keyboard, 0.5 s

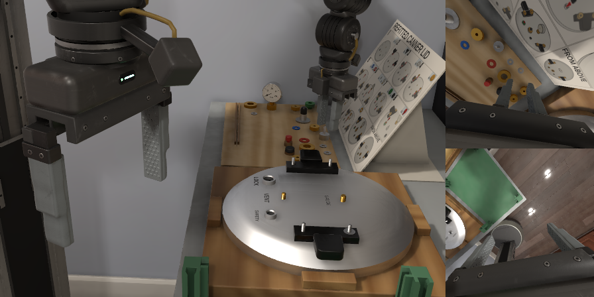R -89 232 394, 0 100 0, -50 0 -86, 110. L 250 476 1149, 0 100 0, 55 0 -84, 30. Base. Camera 567, 1 43 90, 100 -2 0

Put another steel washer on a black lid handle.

L> d3 f33 w31 q12
